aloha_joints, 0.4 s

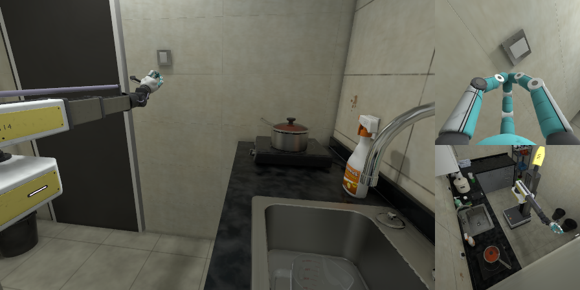R joints -86 128 152 0 27 60, 117 937 1191, 6 89 46, 85 -29 44, 0, tips 0 -7 147, 6 5 147, -7 4 147. Torso joints 600. Camera 653 -273 1192, -15 94 -31, 99 16 0
[-1.500, 0.128, 0.152, 0.003, 0.473, 1.055, 0.00, 0.000, -0.007, 0.147, 0.006, 0.005, 0.147, -0.007, 0.004, 0.147, 0.600]

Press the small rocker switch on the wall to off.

[-1.500, 0.127, 0.151, 0.002, 0.457, 1.056, 0.00, 0.000, -0.004, 0.145, 0.001, 0.003, 0.144, -0.003, 0.002, 0.144, 0.648]
